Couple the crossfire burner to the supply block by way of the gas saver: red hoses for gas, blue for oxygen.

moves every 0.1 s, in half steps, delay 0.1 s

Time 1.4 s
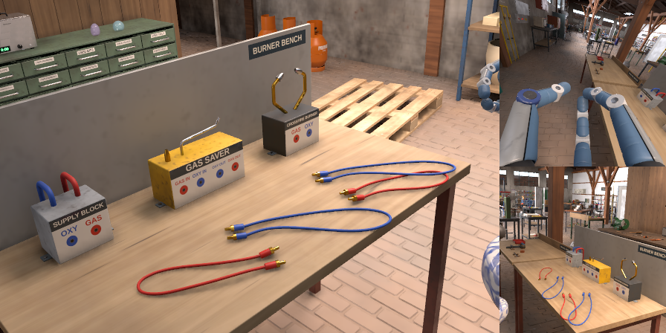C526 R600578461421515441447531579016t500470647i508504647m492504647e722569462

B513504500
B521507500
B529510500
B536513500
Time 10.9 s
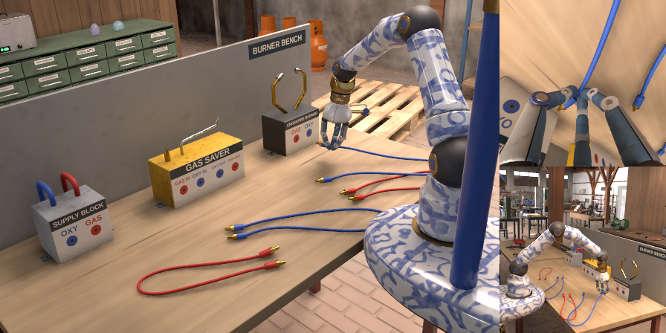C526 R559672628486599504458498409004t500482648i505501649m495502649e598568560

R512504583500522504500t500509496
R481504573t500510495i486493491m515493491
R471502551502500499500t500511495i484492490m516492490
R476500529t500512494i483492489m517491489
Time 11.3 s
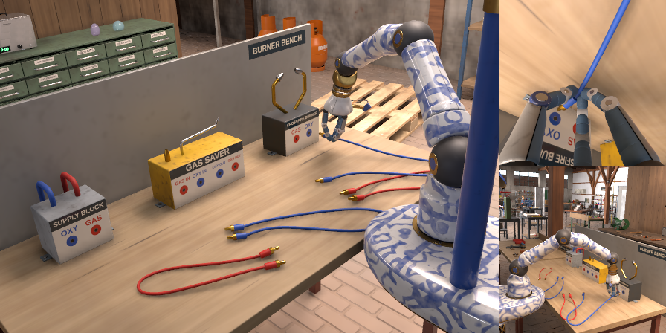C526 R560673645484599506446496416004t500482648i505501649m495502649e597579569

R488498512t500513494i482491488m519490488
Rt500514493i480490487m520489487
hold
hold
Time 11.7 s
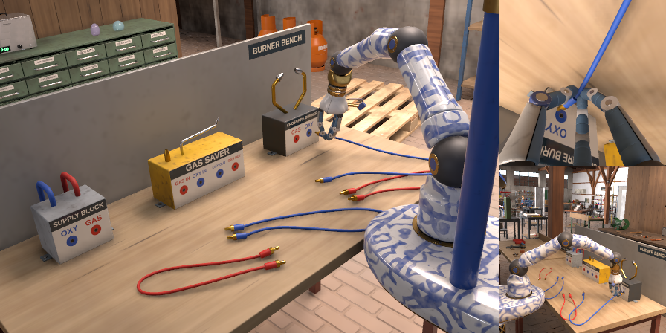C526 R557673647485599506446497416003t500482648i505501649m495502649e595583571

R492498497
R486500493500498500500
R483500492
R485500491500498500500t500513495i483492489m518491489
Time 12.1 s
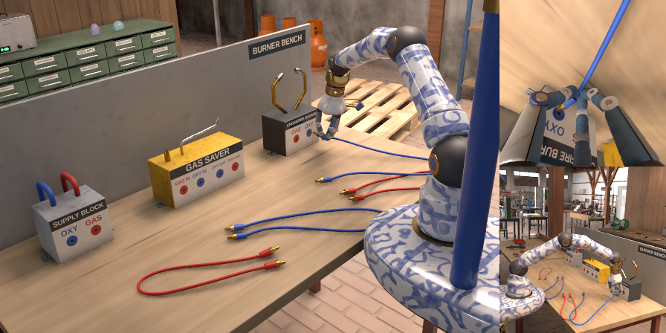C526 R555673646484599506447497415003t500482648i505501649m495502649e594582571

Rt500509496i487494492m514493492
Rt500508497i488495494m512494493
R500500500
hold
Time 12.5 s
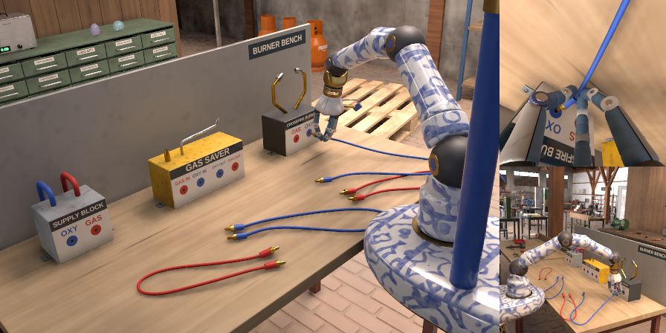C526 R554673645484599506447497415004t500482648i505501649m495502649e593582571

Ri488495493
hold
R496498502
R494498505497500499500
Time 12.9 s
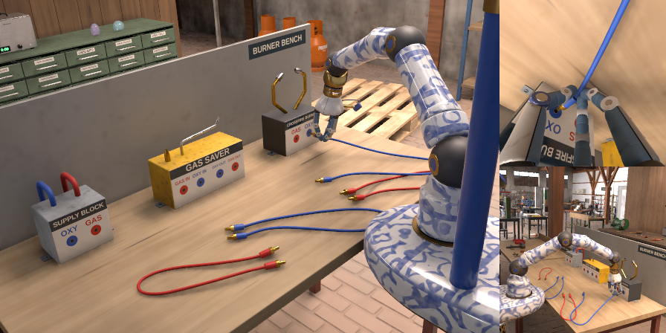C526 R554673645484599506447497415004t500482648i505501649m495502649e593582571

R494498505497500497500
R494500505499500498500
R495500504
R496498506
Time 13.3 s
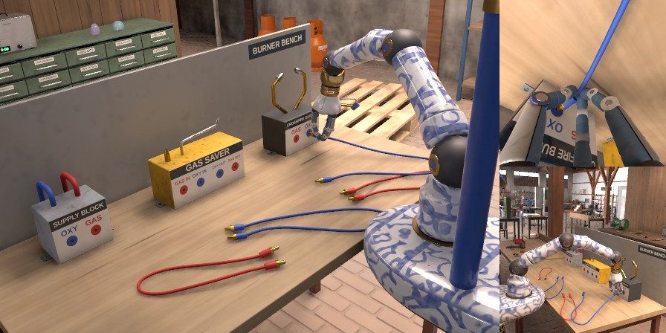C526 R552673646486599505447497415004t500482648i505501649m495502649e592584572

R496498506
R494500505
R495500504
Rt500509496m513493492
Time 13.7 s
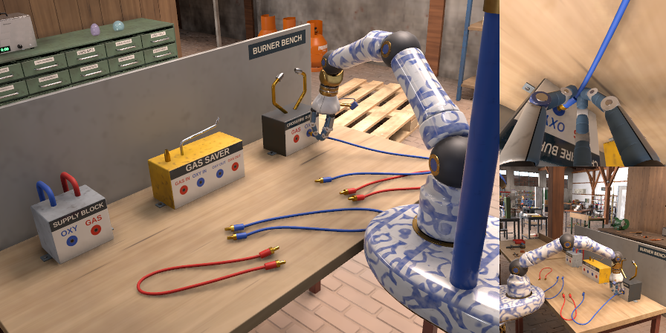C526 R552673647486599505447497415004t500482648i505501649m495502649e591586573

Rt500510495i486493491m514492491
Rt500511495i484493490m516492490
Rt500512494i483492489m518491489
R495498504503500503500t500518491i476488482m525487482
R493498508507500506500t500524487i469484475m531483474
R491500509509500509500i469484474m531483473
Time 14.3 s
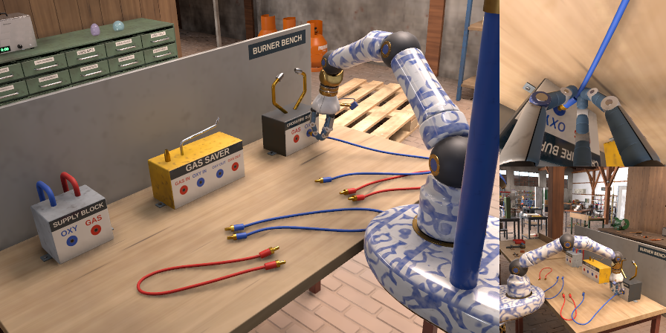C526 R551673648485599506447497415003t500482648i505501649m495502649e591586573

R489502509511500510500t500524487
R486498513510500508500
R483498515
R479498516
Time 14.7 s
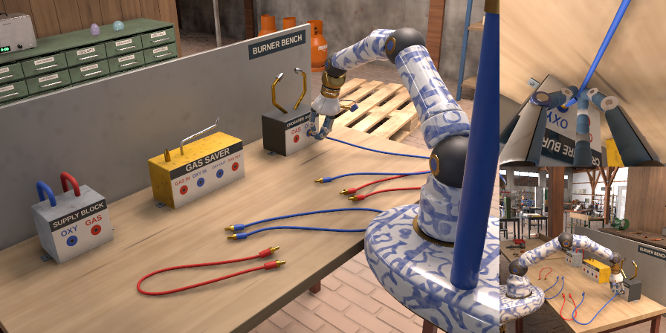C526 R550673649480597512447499415002t500483647i505501648m496503649e593584572

R478500515
R478498515
R477498517
hold
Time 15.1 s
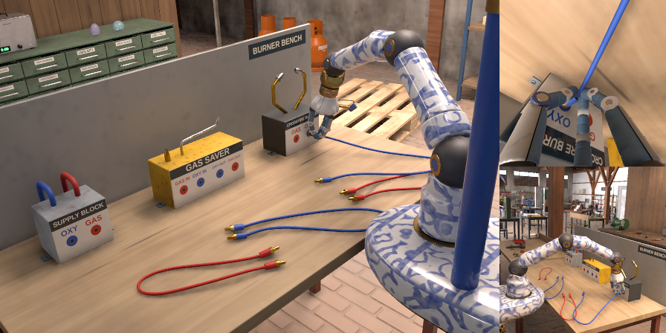C526 R549673650480597512447499415002t500483647i505501648m497503648e592585572

hold
R481500511
R487500506
R492500502
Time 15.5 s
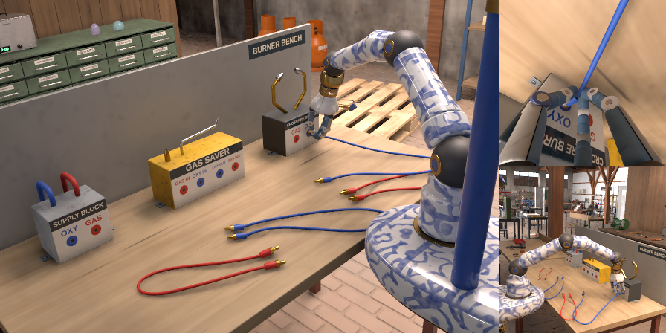C526 R549673650480597512447499415002t500483647i505501648m497504648e592585573

R497500499
R501500497m530482474
R500500496
hold
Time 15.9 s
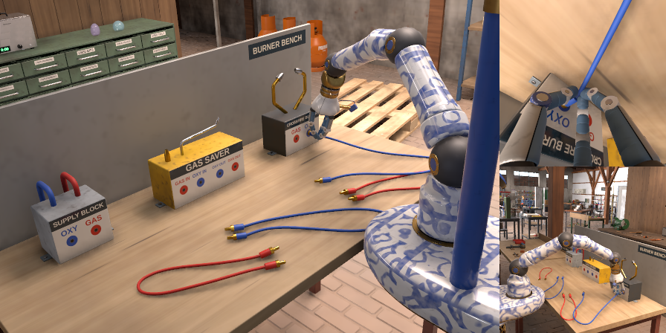C526 R550673650479597513447500415002t500483647i505501648m496502648e593583572

R499498498
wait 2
Rt500502497i488495492m511494492
Rt500492499i505505501m494503501
Rt500491499
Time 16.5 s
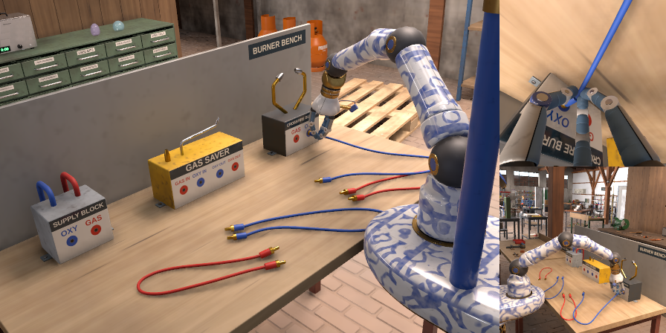C526 R550673650479597513447500415003t500482647i505500648m496502648e594583571

Rt500490500i502504500m498502500
R502500499i499501498m500501498
Rm501500498
Rt500499500
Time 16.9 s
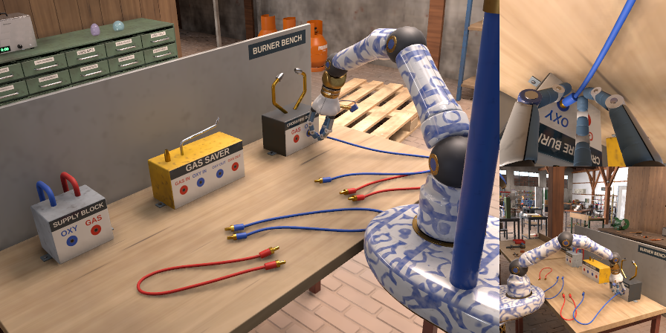C526 R550673649479597513447500415016t500471647i508505648m492504648e594583571

hold
hold
R504490494
R509478487
R512464468499496498500
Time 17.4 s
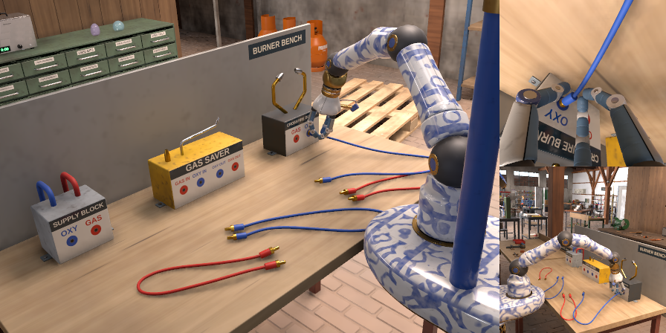C526 R551671648479597513447500415016t500470647i507504647m492504647e594582571

R513458448503490497500
R510466425512480492500
R503478411522472490500
R494488406528468489500
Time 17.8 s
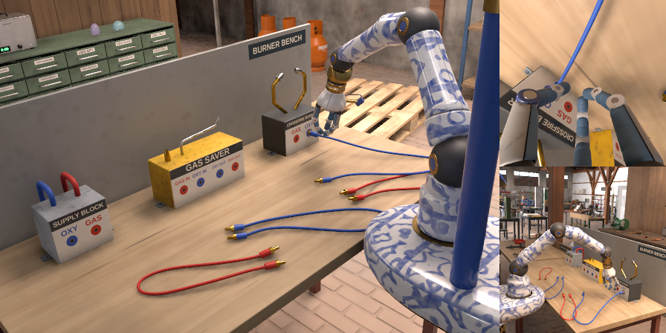C526 R553664636481597517457508410016t500470647i507504647m492504647e597570561

R491498405525466488500
R492504407508462488500
R491508414486462484500
R490514421472464482500
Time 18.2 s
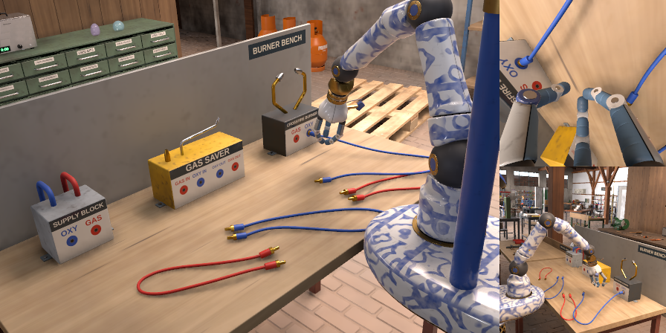C526 R551663615483595524484522404016t500470647i507504647m492504647e598557544

R490518425465466481500
R491524434469472486500
R493526442478478490500e484510514
R495522456488486492500e485504505
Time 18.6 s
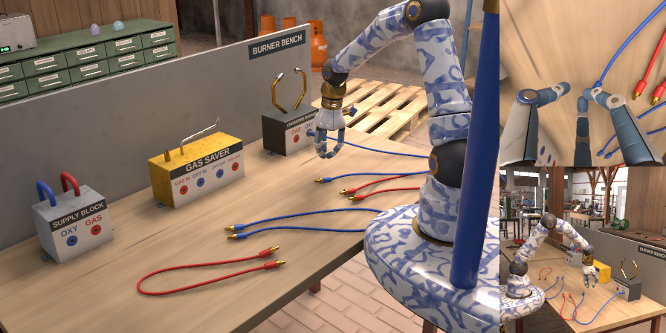C526 R549668599491600501508502400016t500470647i507504647m492504647e597558546

R496516471494492496500
R499508487
hold
R500500500500500500500
